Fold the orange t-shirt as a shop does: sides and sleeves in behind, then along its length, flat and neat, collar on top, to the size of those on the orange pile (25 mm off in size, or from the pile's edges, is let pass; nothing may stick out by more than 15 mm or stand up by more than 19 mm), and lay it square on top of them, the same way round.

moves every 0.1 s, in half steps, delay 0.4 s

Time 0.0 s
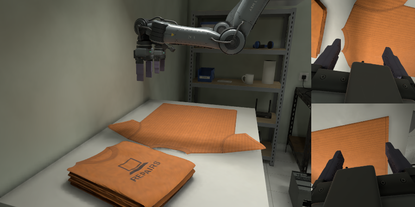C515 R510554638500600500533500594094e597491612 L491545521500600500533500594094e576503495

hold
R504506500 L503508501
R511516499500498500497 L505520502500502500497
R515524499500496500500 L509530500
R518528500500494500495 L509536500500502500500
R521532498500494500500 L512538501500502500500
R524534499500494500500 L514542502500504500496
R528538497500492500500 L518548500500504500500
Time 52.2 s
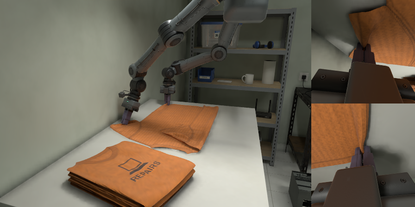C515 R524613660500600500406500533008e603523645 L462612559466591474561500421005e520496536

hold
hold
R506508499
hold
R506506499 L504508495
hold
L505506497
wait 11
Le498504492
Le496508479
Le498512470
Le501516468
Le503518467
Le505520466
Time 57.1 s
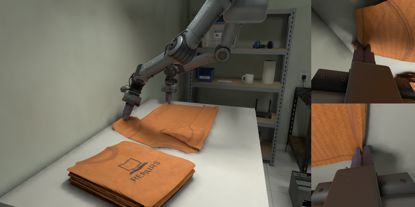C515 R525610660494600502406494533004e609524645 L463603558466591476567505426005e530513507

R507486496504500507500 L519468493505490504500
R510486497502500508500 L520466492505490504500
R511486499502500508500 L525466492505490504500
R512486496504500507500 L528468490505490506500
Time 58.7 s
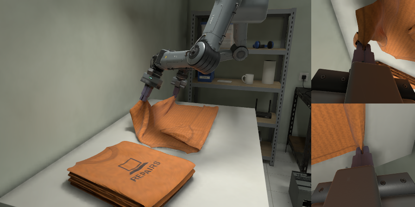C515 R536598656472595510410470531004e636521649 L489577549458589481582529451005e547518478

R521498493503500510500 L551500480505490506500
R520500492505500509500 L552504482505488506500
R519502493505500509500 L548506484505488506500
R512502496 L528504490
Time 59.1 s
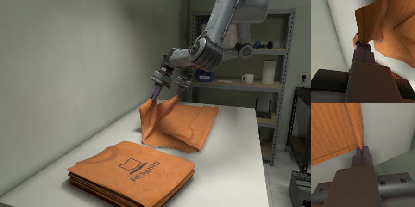C515 R540597654465593512412463530004e645518653 L500574545455587481585535460005e547514469

R504500500 L509502495501498502500
L500502500
hold
hold
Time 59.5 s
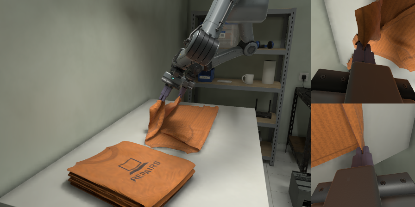C515 R545597653459590515415456529004e651514655 L512575541451585481585542469005e541508464

hold
hold
hold
hold
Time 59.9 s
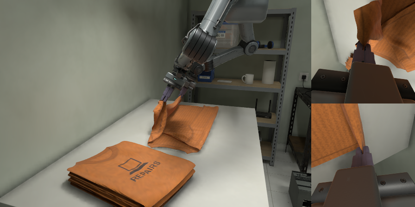C515 R545597653458589515415455529004e652514656 L513575541451585481585543470005e540507463

hold
hold
hold
hold
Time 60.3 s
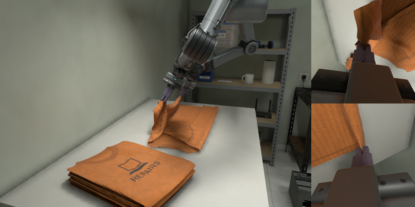C515 R545597653458590515415455529004e652514655 L513575541451585481585542470005e540507463

R505500497501500506500 L520504494501496502500
R512500496503500510500 L537508490503490505500
R517502493503500510500 L545514486504488507500
R515504494503500510500 L544518484505490509500
R515508494503500510500 L541522483505490509495
R515510494505500509500 L539526484505490506500
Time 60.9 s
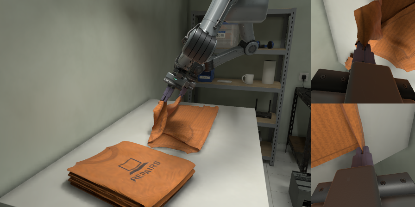C515 R545597653456589515416454529004e652513656 L514576540451585480586543471005e539507463

R516510496505500509500 L537528488505490506500
R513510495503500510500 L533528490504492507500
R512510496503500510500 L529528492504492507500
R512512496504500507500 L527528491503492505500
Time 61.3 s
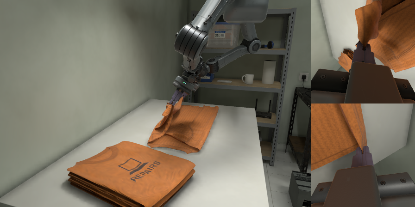C515 R549598651450585517420447528004e656511656 L524579537447582479584550480005e532504466

R510512497504500507500 L524530490503492505500
R508510498502500508500 L520530492503492505500
R507510496502500508500 L518528495504492507500
R505512497503500505500 L516528496503492505500
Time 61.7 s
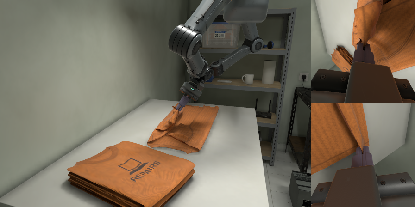C515 R552600650444581519423441527004e659510655 L531586535444580478583555487003e528504472

R505512497503500505500 L512528496503492505500
R504510498501500506500 L511528494503494505500
R504510500501500506500 L508526498503494505500
R503508501503500505500 L506524499502494504500
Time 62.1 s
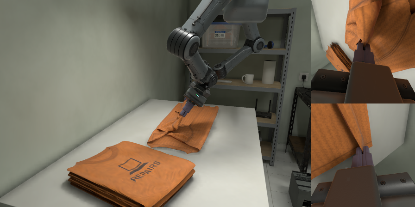C515 R554603650440577520427437525004e660510653 L536592533441577477580559493003e527506478

R502508499503500505500 L505522497500496504500
R501508497 L504520495500496504500
R502508499502502504500 L502520499502496504500
R500508500502500504500 L503518501502496504500
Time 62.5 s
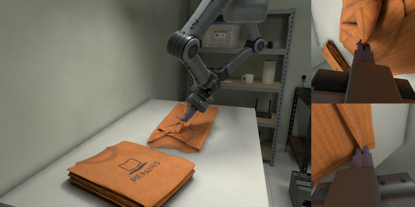C515 R555605649437575521430433524004e660511651 L538598532439575475578563498003e528509482

R500506500500500504500 L502516499502496504500
R500504500500500504500 L503514501
L500508500501498502500
hold
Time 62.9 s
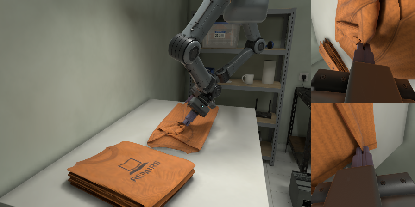C515 R555607649435572523432431524004e660512649 L539603532438574473576565501003e530511486

hold
hold
R498498501 L498492501499502498500
R501496502501500497500 L499486503499504498500
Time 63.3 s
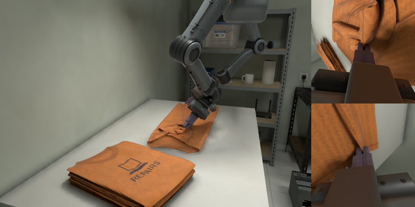C515 R556608649433571523433429523004e660512649 L539606531437573473575566504003e531512488

R500494500500500496500 L498482501499506498500
R500494500500502496500 L498480501499508498500
R498492501498500496500 L496476502498508496500
R498492501498500496500 L496474500500508496500
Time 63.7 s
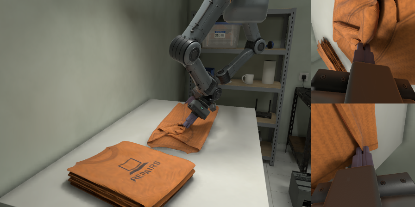C515 R555608649433571523433429523004e660512649 L539605532437573473575566503003e531512487

R499492503497500495500 L496474500500508496500
R497490499497500495500 L492472502497508495500
R494488501499500494500 L490470503497510495500
R496490500498500492500 L488468504499512494500
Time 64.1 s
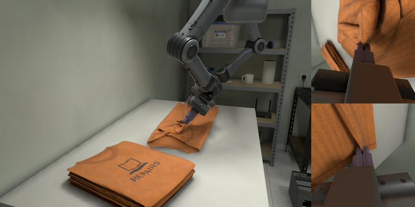C515 R555606649436573523431432524004e660512650 L539600532437574476577564498003e528509485

R493488504496500493500 L484468504497512495500
R493488504497500495500 L480466506496512493500
R491488505498500492500 L479466507496512493500
R490490503498500492500 L476466506496512493500
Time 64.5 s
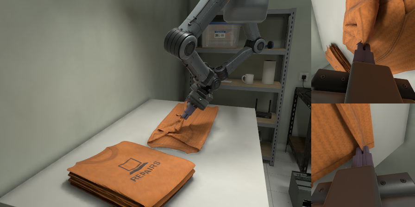C515 R555604649439577522428436525004e660511651 L537594532439577480579561491003e525506481

R488488504496500493500 L471466508496512493500
R488488504495500491500 L470468511496512493500
R487490505497500490500 L466470513496514493500
R484490504497500490500 L462470513496514493500
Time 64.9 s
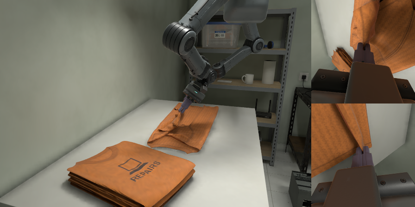C515 R553602650444580520424440526004e659510653 L533586533442579483581556483003e524501475

R482490505495500491500 L458470515495514491500
R481492507495500491500 L456474516495514491500
R481494507497500490500 L453476518495516494500
R481494507497500490500 L447478519495516494500
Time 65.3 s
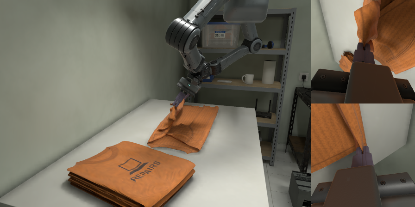C515 R550599651449584518420446528004e657511655 L525579536445582487582551473003e526499467

R479494507496500488500 L443482520495514494500
R480496508496500488500 L447488519495514494500
R478498509496500488500 L441492521493514495500
R477500507495500491500 L440496520492514493500
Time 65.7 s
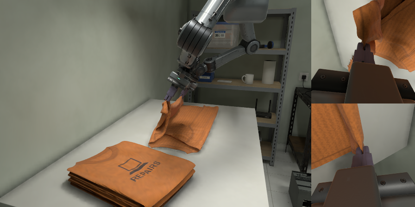C515 R546597652455588516417452529004e653513656 L515573539449585489581544462003e535501459

R478500509497500490500 L440500520492514493500
R477502507496500488500 L442506519493512495500
R477504507496500488500 L443508520493512495500
R477506507495500491500 L443512520493512495500
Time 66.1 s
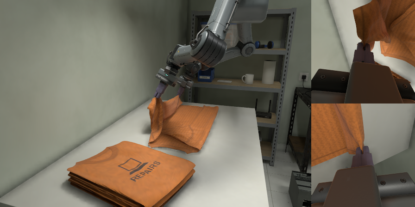C515 R541597654462592513413460530004e647516655 L503571544453588490579537452003e547509461

R480508508495500491500 L448518520492512493500
R481508507496500488500 L449520520491512496500
R480508506496500488500 L451524519491510496500
R482508505497500490500 L456526516493510495500
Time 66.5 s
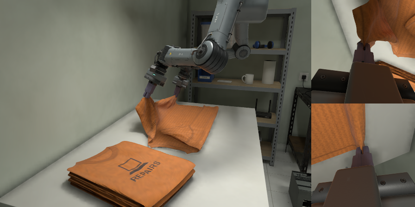C515 R536597656470595511411468531004e639520652 L490573548456589489576530442003e552517471

R490506503 L476516510
L494506501
hold
hold
